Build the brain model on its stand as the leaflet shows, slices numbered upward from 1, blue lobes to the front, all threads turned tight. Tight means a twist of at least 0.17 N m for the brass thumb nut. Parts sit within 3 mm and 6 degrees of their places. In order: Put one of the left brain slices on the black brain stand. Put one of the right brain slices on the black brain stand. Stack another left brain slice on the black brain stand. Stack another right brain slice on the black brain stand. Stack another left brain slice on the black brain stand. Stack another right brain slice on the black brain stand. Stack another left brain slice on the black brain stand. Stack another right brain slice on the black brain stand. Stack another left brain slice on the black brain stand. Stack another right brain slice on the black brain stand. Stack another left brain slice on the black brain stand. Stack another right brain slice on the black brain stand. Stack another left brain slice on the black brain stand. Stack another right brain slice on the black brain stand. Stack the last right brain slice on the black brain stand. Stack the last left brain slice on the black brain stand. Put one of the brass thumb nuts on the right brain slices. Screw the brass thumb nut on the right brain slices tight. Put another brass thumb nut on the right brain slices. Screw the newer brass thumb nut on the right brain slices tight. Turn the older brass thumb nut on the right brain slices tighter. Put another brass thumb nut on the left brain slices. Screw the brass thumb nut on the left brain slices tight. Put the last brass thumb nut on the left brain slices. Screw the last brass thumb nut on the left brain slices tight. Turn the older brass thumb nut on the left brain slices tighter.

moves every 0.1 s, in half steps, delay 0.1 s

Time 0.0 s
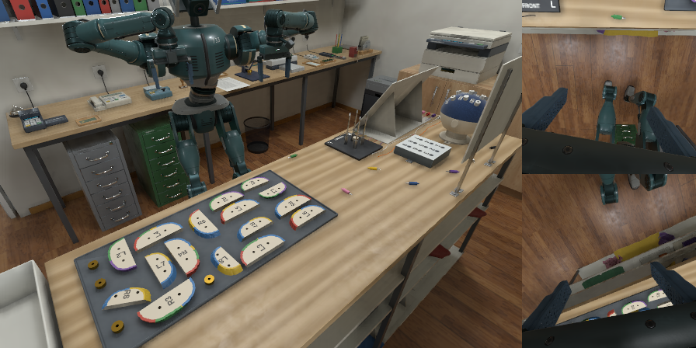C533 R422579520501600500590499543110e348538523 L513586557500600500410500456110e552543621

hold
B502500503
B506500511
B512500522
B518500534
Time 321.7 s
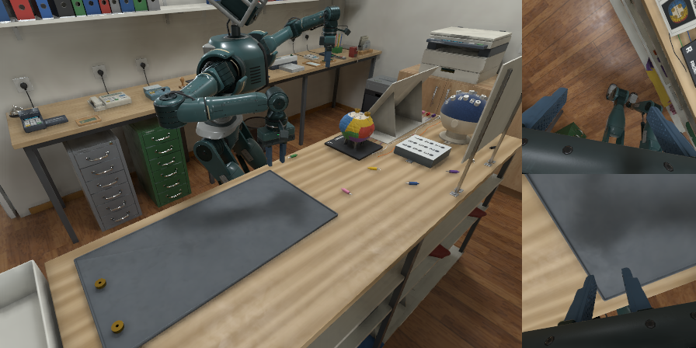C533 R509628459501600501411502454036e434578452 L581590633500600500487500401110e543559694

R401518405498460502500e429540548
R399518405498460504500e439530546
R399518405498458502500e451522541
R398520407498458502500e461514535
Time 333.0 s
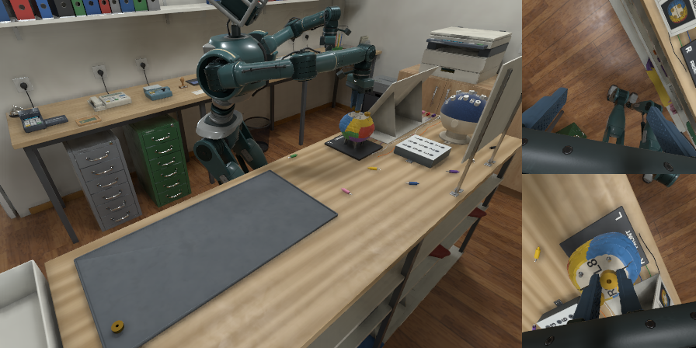C533 R597614545499600500463499593022e535560503 L581590632500600500487500401110e544559694

hold
hold
hold
hold
Re502514498
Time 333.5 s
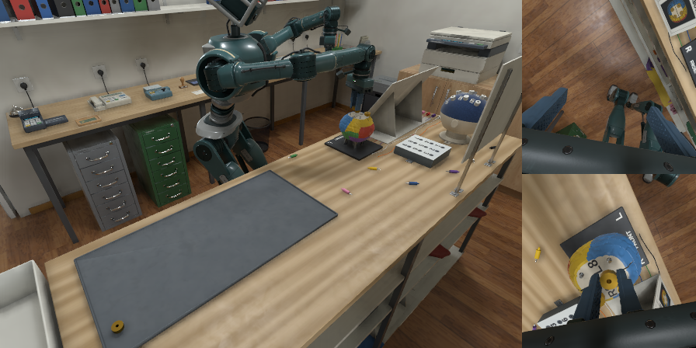C533 R597613544499600500463499593022e535560503 L581590632501600500487500401110e544559694

Re504526498
R500500500e504534498
Re504534500
hold
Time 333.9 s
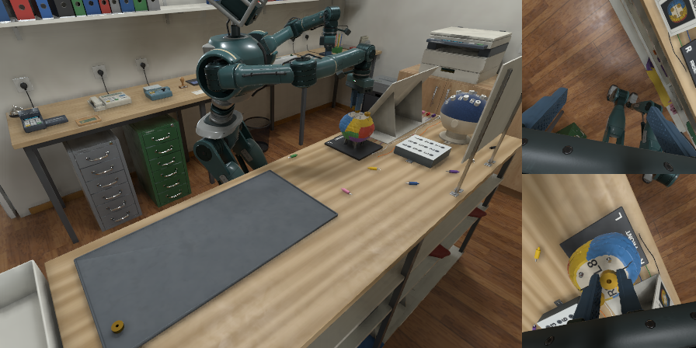C533 R597613545499600500463499593022e535565502 L581590632501600500487500401110e544559694

Re500512500
hold
hold
hold
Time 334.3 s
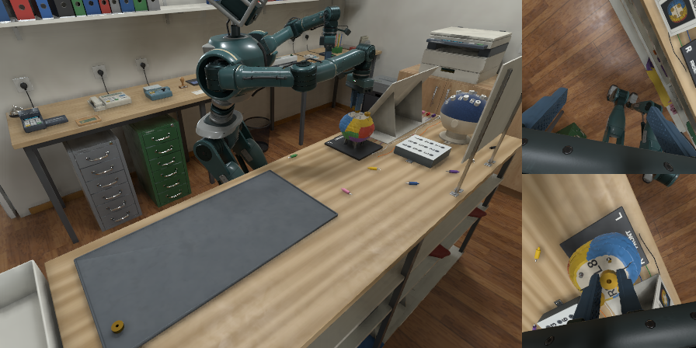C533 R597614545499600500463499593022e536568502 L581590632501600500487500401110e544559694

R498500500
R494502500
R490504498
R490504498
R490502498
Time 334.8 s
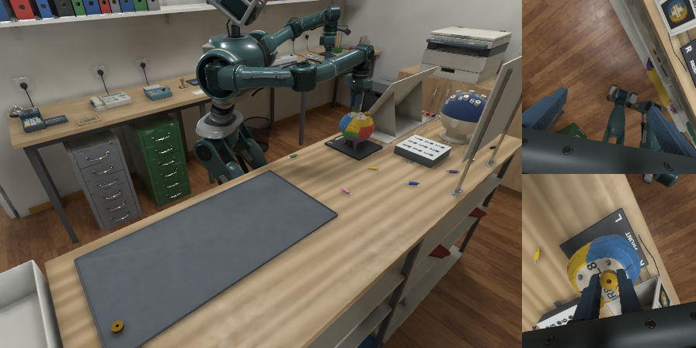C533 R596614545499600500463500593022e535569501 L581590632501600500487500401110e544559694

R490504500
R492506500
R492508498
R492508498
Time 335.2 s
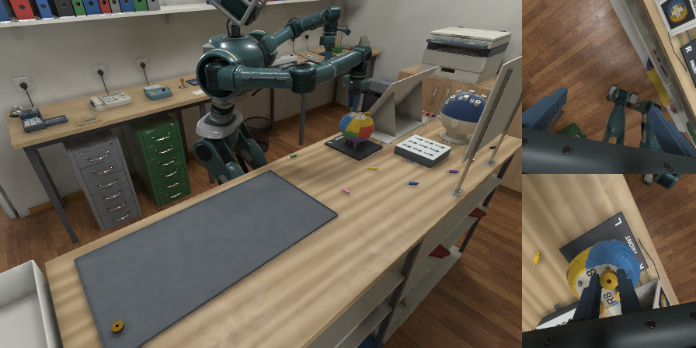C533 R594615544499600500463500593022e535569499 L581590632501600500487500401110e544559694

R496510500
R498512500
R500512500
hold
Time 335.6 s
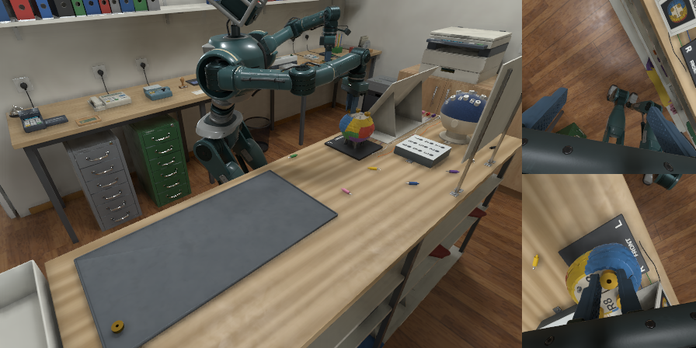C533 R593617544499600500463500593022e534571498 L581590632501600500487500401110e544559694

R500502500
hold
hold
R500500500500548500500
R500500502500598500500
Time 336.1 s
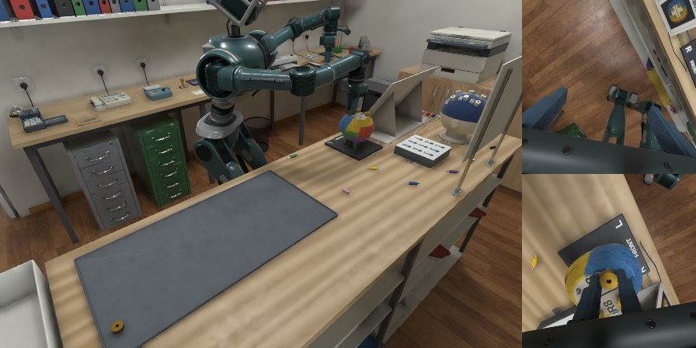C533 R593618544499600500463500593022e534571498 L581590632501600500487500401110e544559694

R500500502500614498500
R500500500500614498500
R500500500500614500500
R500500500500614500500
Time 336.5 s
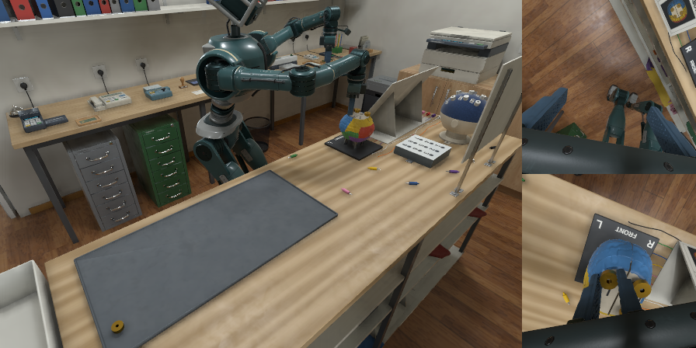C533 R593618544500600500542500591022e534571498 L581590632501600500487500401110e544559694

R500500500500614500500
R500500500500616500500
R500502500500616500500
R500502500500614500500
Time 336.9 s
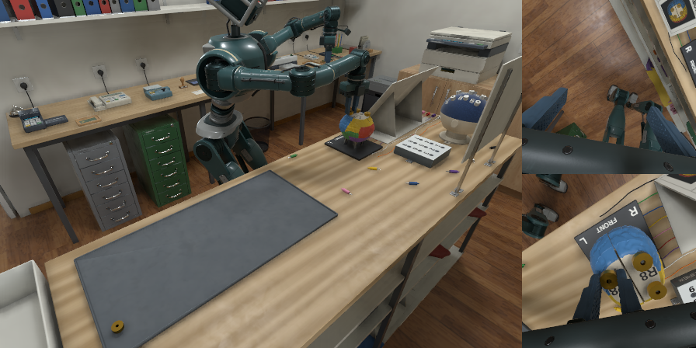C533 R593618544500600500597500526022e534571498 L581590632501600500487500401110e544559694

R500502500500614500500
R500502500500616500500
R500502500500616500500
R500502500500614500500
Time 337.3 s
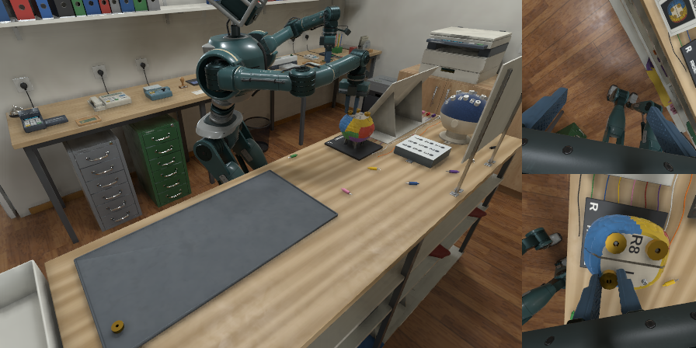C533 R593618544500600500581500442022e534571498 L581590632501600500487500401110e544559694

R500502500500614500500
R500502500500616500500
R500502500500616500500
R500502500500614500500
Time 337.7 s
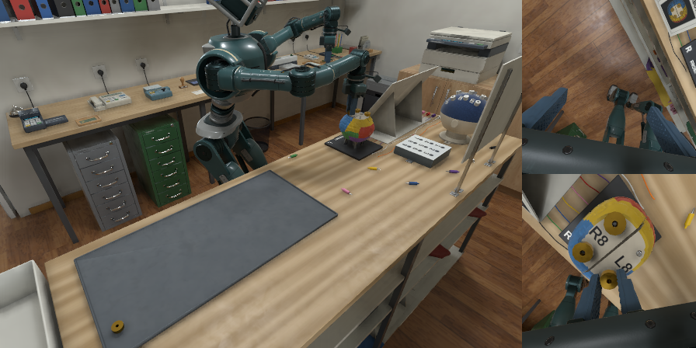C533 R593618544500600500507500400022e534571498 L581590632501600500487500401110e544559694

R500502500500614500500
R500502500500616500500
R500502500500616500500
R500502500500614500500
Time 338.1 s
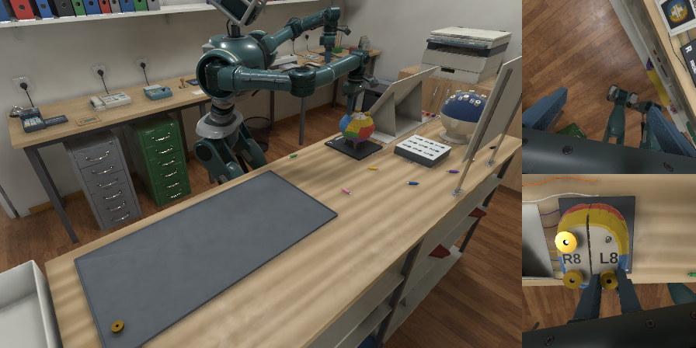C533 R593618544500600500427500431022e534572498 L581590632501600500487500401110e544559694

R500502500500614500500
R500502500500614500500
R500502502500616500500
R500502502500608500500
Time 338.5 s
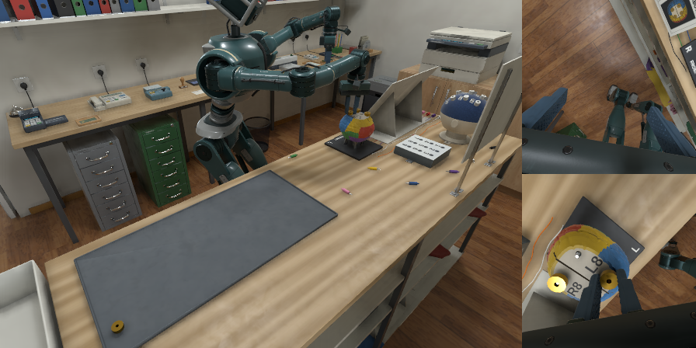C533 R593618544500600500401500512022e534572498 L581590632501600500487500401110e544559694

R500502502500566500500
hold
hold
R500502500500500500500
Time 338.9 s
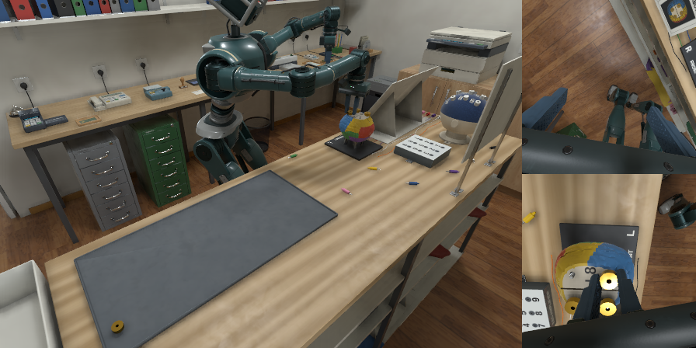C533 R593618544500600500420500560022e534572498 L581590632501600500487500401110e544559694

hold
R500502500500492500510
R500502502500450500507
R500502502500404500500
R500502500500384500500
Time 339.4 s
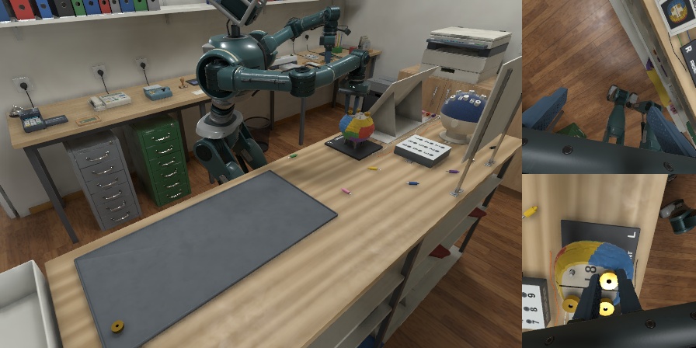C533 R593618544500600500412500547022e534572498 L581590632501600500487500401110e544559694

R500502500500380500500
R500502500500380500500
R500500500500382500500
R500498500500384500500
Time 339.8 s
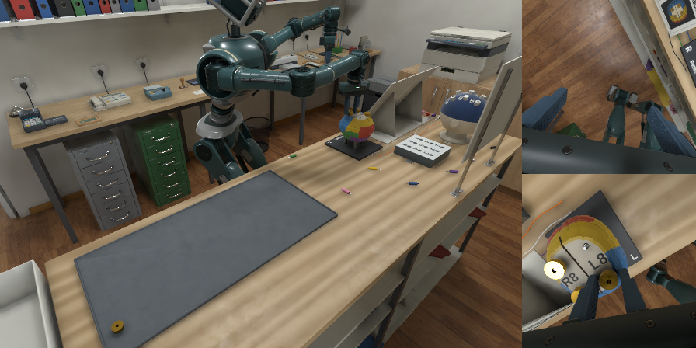C533 R593619544500600500408500461029e534572498 L581590632501600500487500401110e544559694

R500500500500384500500
R500500500500382500500
R500500500500382500500
R500500500500384500500
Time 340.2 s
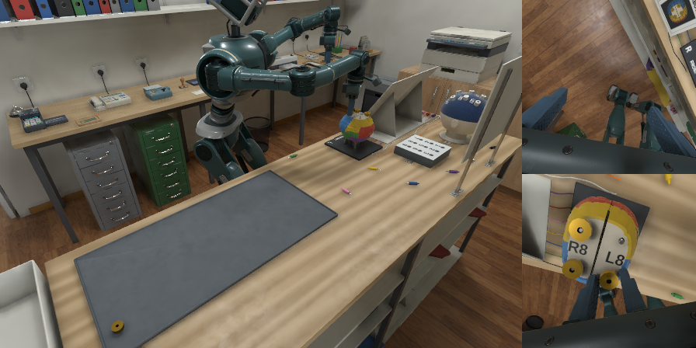C533 R593619544500600500473500404029e534571498 L581590632501600500487500401110e544559694

R500500500500384500500
R500500500500384500500
R500500500500384500500
R500500500500384500500
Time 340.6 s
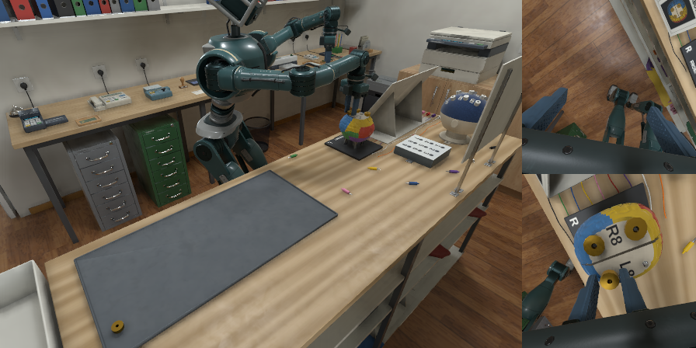C533 R593619544500600500558500419029e534571498 L581590632501600500487500401110e544559694

R500500500500384500500
R500500500500382500500
R500500500500382500500
R500500500500384500500
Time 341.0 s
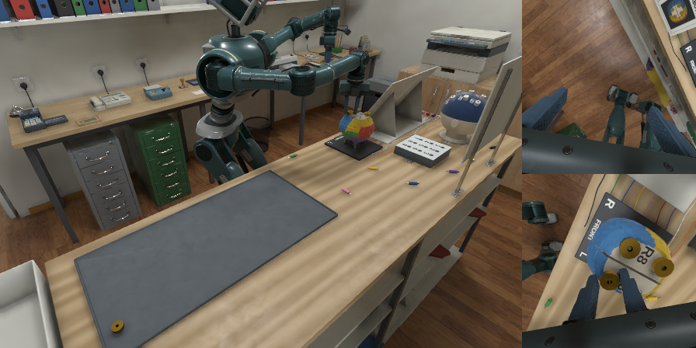C533 R593619544500600500600500495029e534571497 L581590632501600500487500401110e544559694

R500500500500384500500
R500500500500384500500
R500500500500384500500
R500500500500382500500
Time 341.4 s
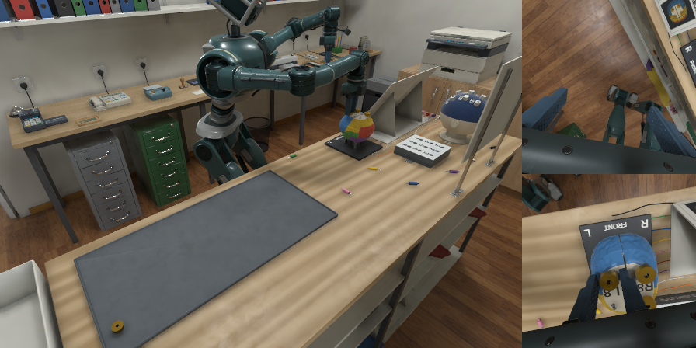C533 R593619544500600500566500575029e534571497 L581590632501600500487500401110e544559694

R500500500500382500500
R500500500500384502500
R500500500500392502500
R500500500500432500500
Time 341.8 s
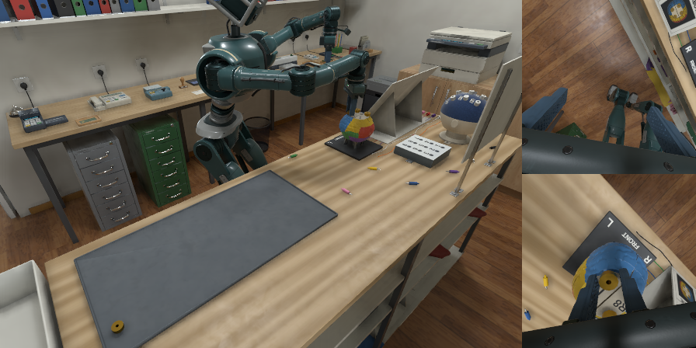C533 R593619544500600501483499599029e534571497 L581590632501600500487500401110e544559694

hold
hold
hold
hold
hold
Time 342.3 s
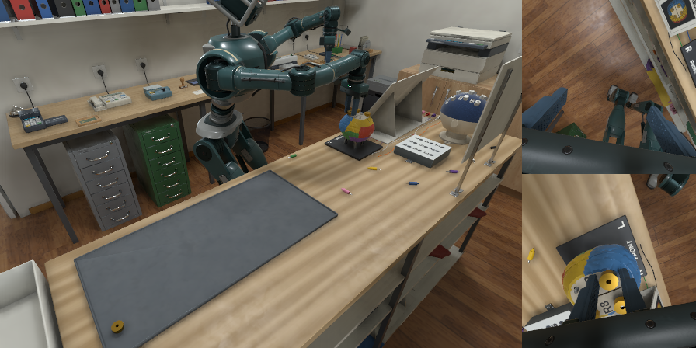C533 R593619544500600500455499589029e534571498 L581590632501600500487500401110e544559694

R498500500
hold
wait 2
R500500500500548500484
R500500500500598500500
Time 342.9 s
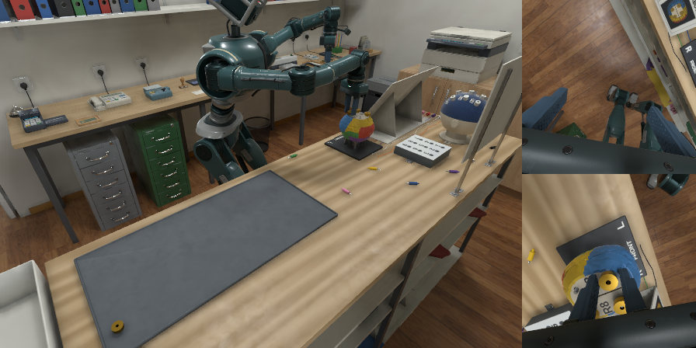C533 R592619544500600500455499589029e534571497 L581590632501600500487500401110e544559694

R500502502500616500500
R498500502500616500500
R498502502500616500500
R498502500500618500500
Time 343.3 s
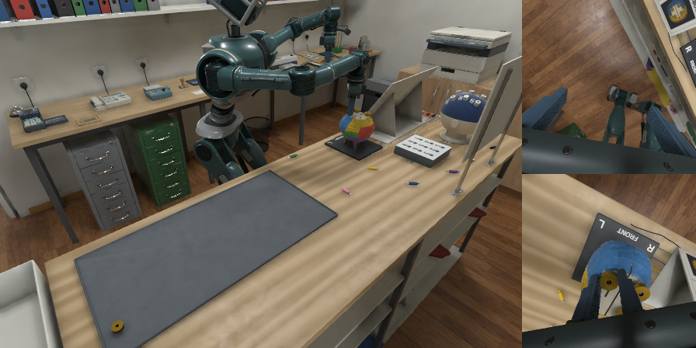C533 R592619544500600500534500594024e534571497 L581590632501600500487500401110e544559694

R498502500500616500500e502508502
R498502500500616500500
R498502500500618500500
R498502500500616500500
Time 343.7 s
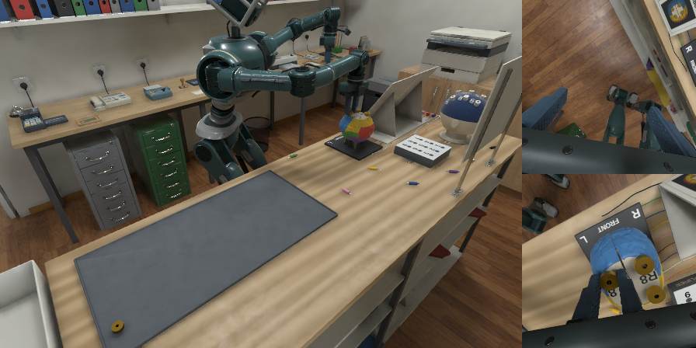C533 R593619544500600500595500532024e534572497 L581591632500600500487500401110e544560694

R498502500500616500500
R496502500500618500500
R496502500500616500500
R496502500500616500500
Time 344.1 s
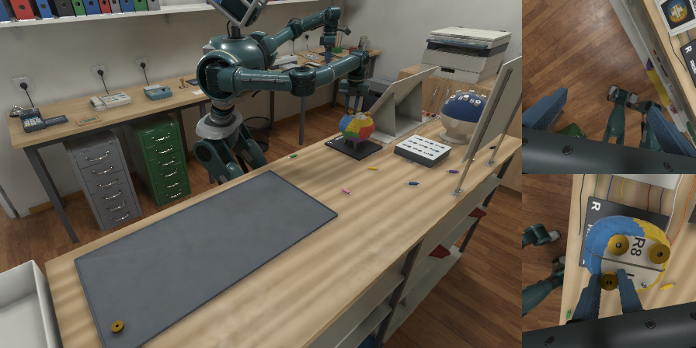C533 R593619544500600500584500446024e534571498 L581590632501600500487500401110e544559694

R496502500500616500500
R496502500500616500500
R494502500500616500500
R494502500500616500500
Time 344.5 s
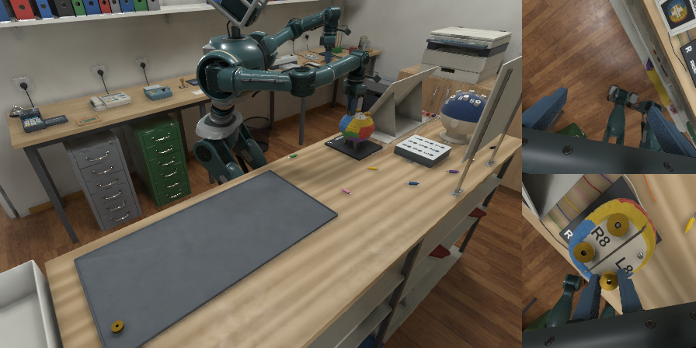C533 R593619544501600500511500401024e534571497 L581590632501600500487500401110e544560694

R494502502500616502500
R494502502500618502500
R494502502502616502500
R496502502502616502500e502510502
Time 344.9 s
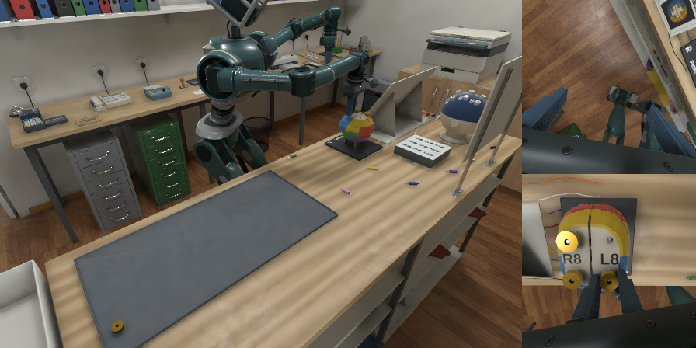C533 R593619544501600499429500430024e534571497 L581590632501600500487500401110e544560694

R496502502502616502500
R496502502502616500500
R496502504500616500500
R496502504500608500500
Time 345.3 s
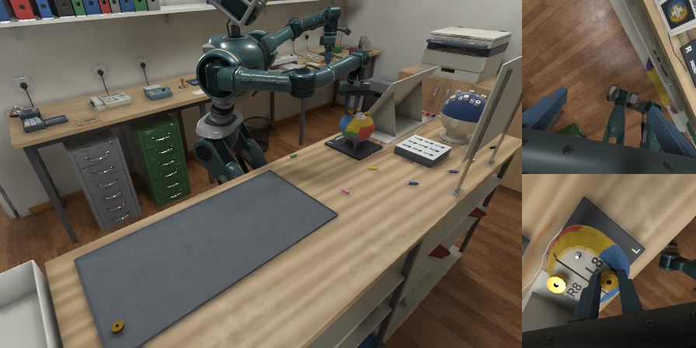C533 R593619544500600500401500511024e534573497 L581590632501600500487500401110e544559694

R498502504502568500500
hold
hold
hold
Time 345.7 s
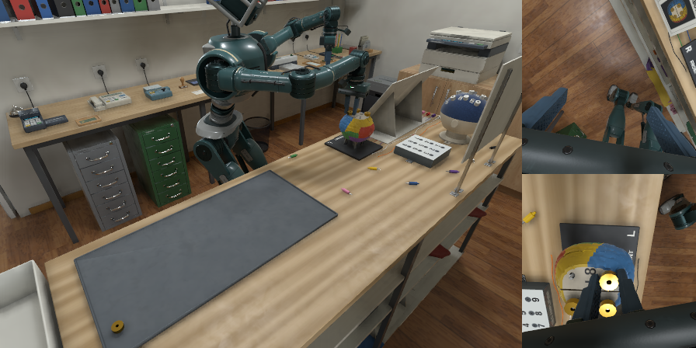C533 R593619544500600500420500559024e534573498 L581590632501600500487500401110e544559694

R500500500500500500500
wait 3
R498500502500448502510
R498502502500398502506
R498502500500384500500
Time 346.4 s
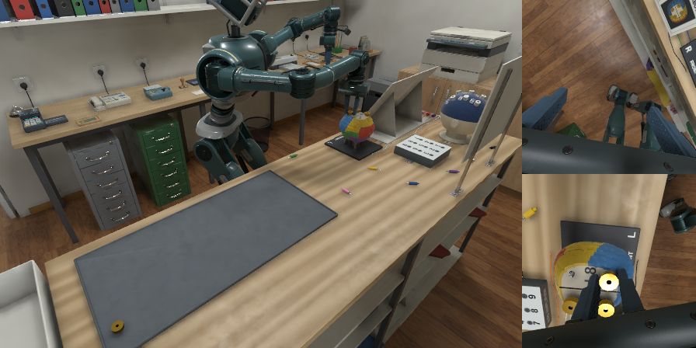C533 R592619544500600500411500546030e534573498 L581590632501600500487500401110e544559694

R500500500500384500500
R500498500500384500500
R500500500500384500500
R500500500500384500500
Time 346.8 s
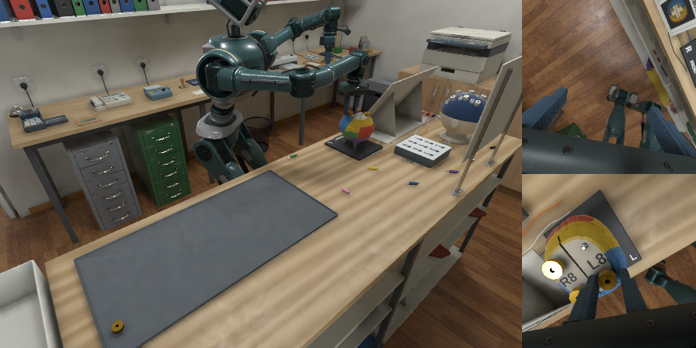C533 R592619544500600500408499460030e534572498 L581590632501600500487500401110e544559694

R500500500500382500500
R500500500500382500500
R500500500500384500500
R500500500500384500500
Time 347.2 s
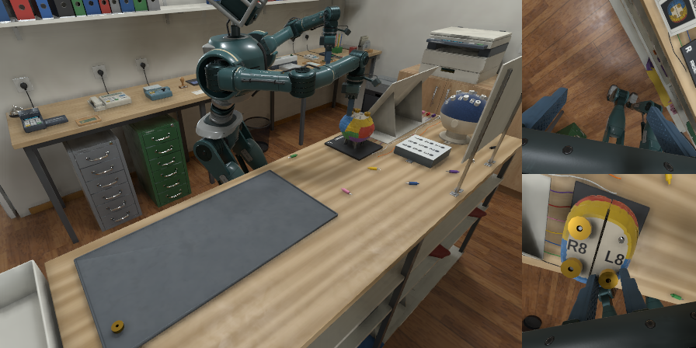C533 R592619544500600499474500403030e534572497 L581590632501600500487500401110e544559694

R500500500500384500500
R500500500500384500500
R500500500500382500500
R500500500500382500500
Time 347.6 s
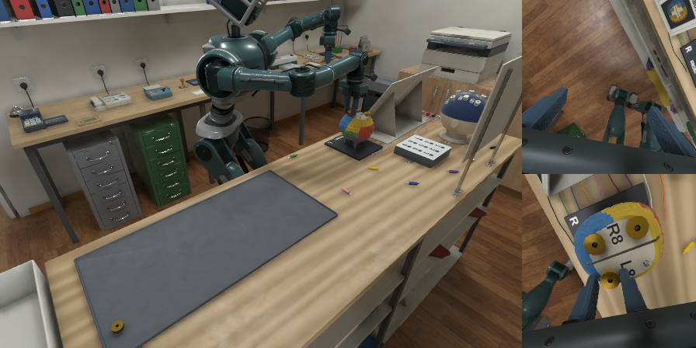C533 R592619544500600500559500419030e534572497 L581590632501600500487500401110e544559694

R500500500500384500500
R500500500500384500500
R500500500500382500500
R500500500500382500500
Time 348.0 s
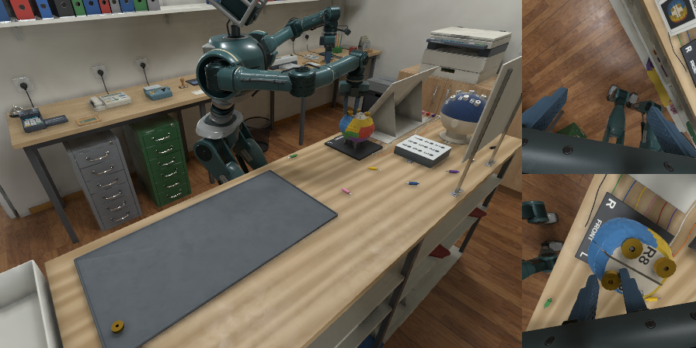C533 R592619544500600500600500496030e534572497 L581590632501600500487500401110e544559694

R500500500500384500500
R502500500500384500500
R502500500500384500500
R500500500498384500500
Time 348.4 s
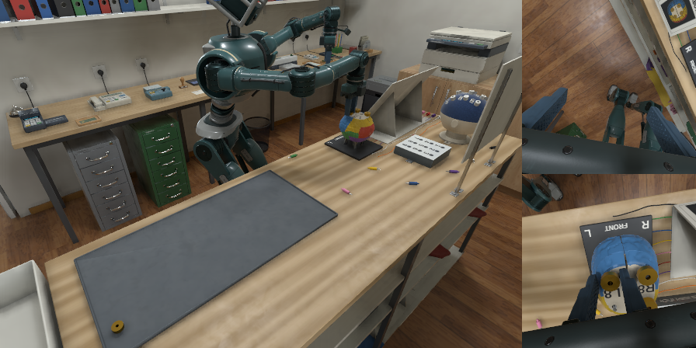C533 R592619544500600501565499576030e534571497 L581590632501600500487500401110e544559694

R498500500498384500500
R500500500500382500500
R500500500500390500500
R500500500500434500500
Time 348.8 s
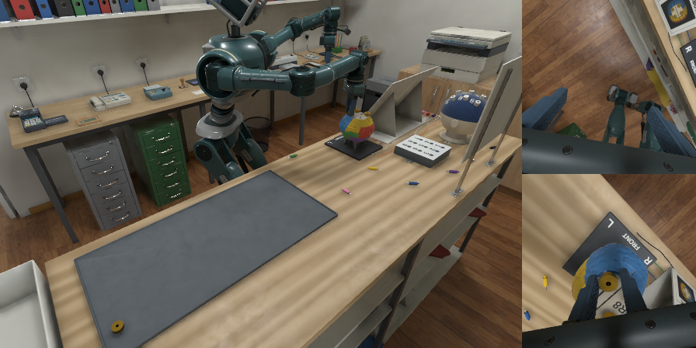C533 R592619544500600500482500598030e534571497 L581590632501600500487500401110e544559694

R500500500500478500500
hold
hold
R500500500500550500484
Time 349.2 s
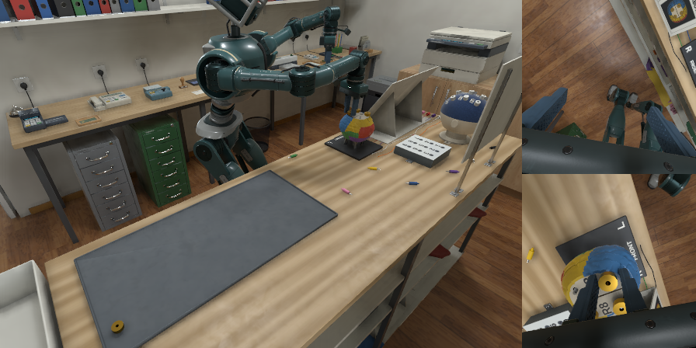C533 R592619544500600500453500589030e534571497 L581590632501600500487500401110e544559694

R500500500500600500500
R500500500500616500500
R498500502500616500500
R498500500500616500500
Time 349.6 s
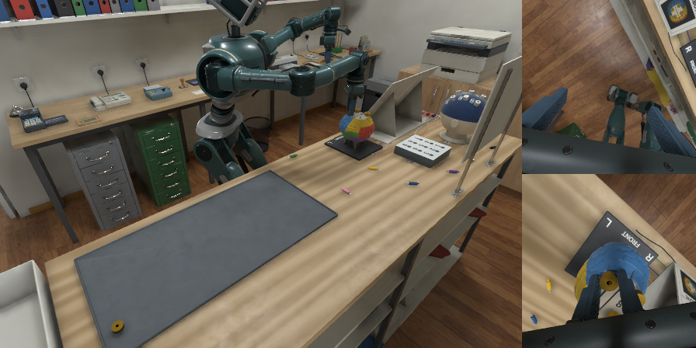C533 R592619544500600500512500599024e534571497 L581590632501600500487500401110e544559694

R498500500502616500500
R498500500502618500500
R498500500500618500500
R498500500500616500500
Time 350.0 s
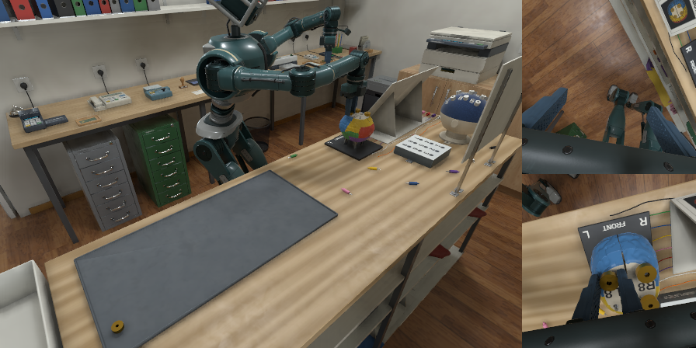C533 R593619544500600500585500553024e534571497 L581590632501600500487500401110e544559694

R498500498500616500500
R496500498500616500500
R496500498500618500500
R496500498500618500500
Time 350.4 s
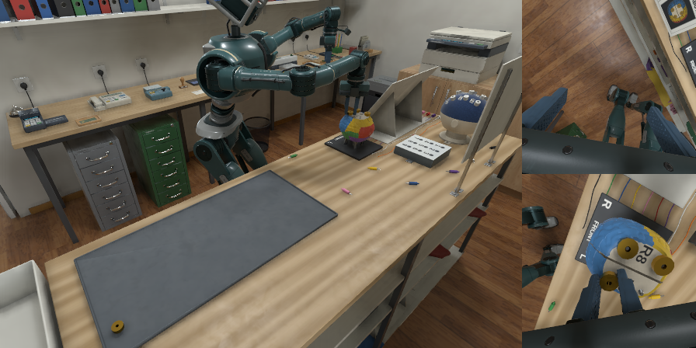C533 R593619544500600500594500467024e534571497 L581590632500600500487500401110e544559694

R496500498500616500500e498508496
R494500498500616500500
R494500500500616500500
R494500500500616502500
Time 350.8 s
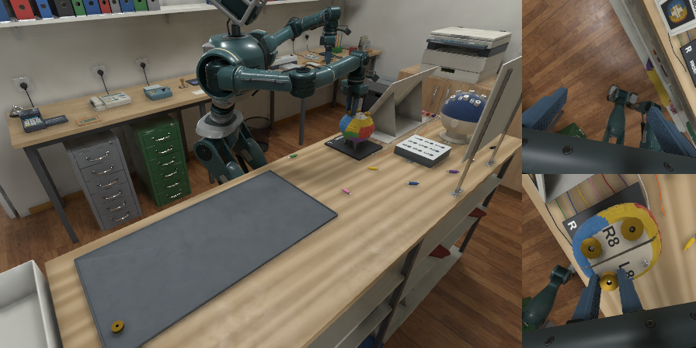C533 R593619544501600500533500406024e534572497 L581590632501600500487500401110e544558694

R494500500500616502500
R494500500500618502500
R494500502500618502500
R494500502502616502500
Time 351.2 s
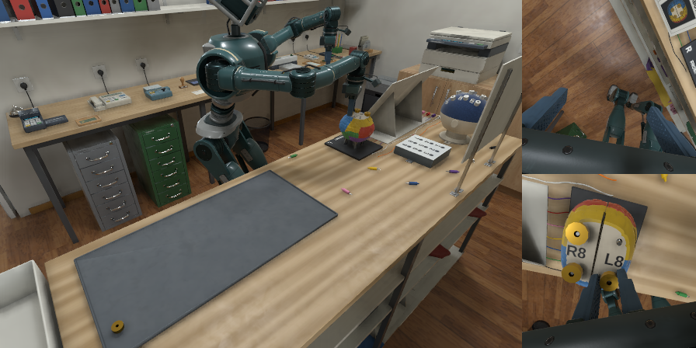C533 R593619544501600499447500415024e534572497 L581590632500600500487500401110e544559694

R494500502502616500500
R494500502502616500500
R496500504502616500500
R496500504502616502500
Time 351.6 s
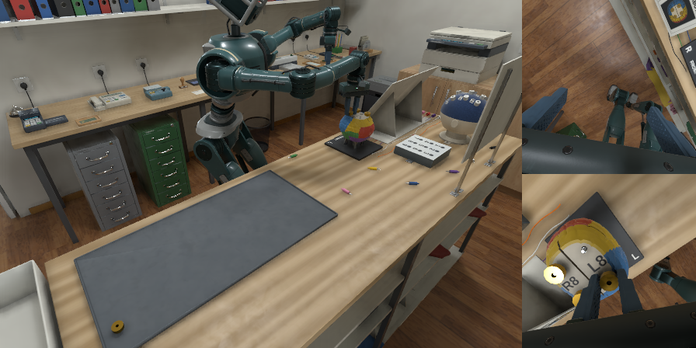C533 R593619544500600499401500489024e534573497 L581590632500600500487500401110e544558694

R496500504502608500500
R496500504500566500500
R498500502500522500500
hold
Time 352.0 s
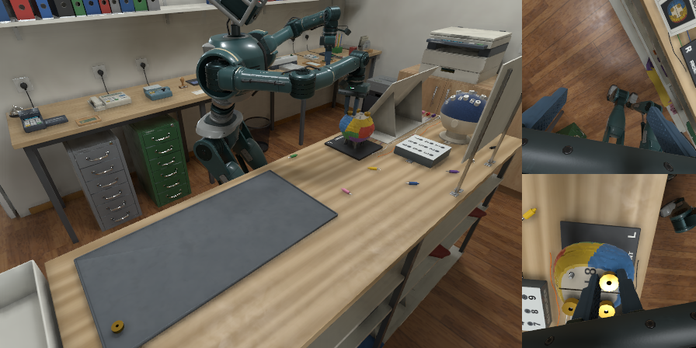C533 R592619544500600500418500558024e534573497 L581590632501600500487500401110e544558694

hold
R498500502500450500510
R498500502500400502506
R498500502500382500500
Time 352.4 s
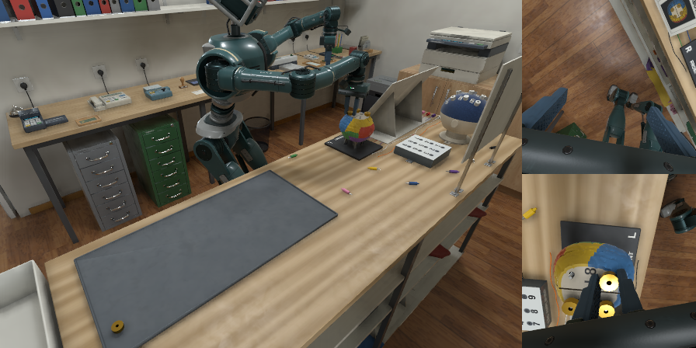C533 R592619544500600500412500547026e534573497 L581590632501600500487500401110e544558694

R500500500500382500500
R500500500500384500500
R500500500500384500500
R500500500500384500500
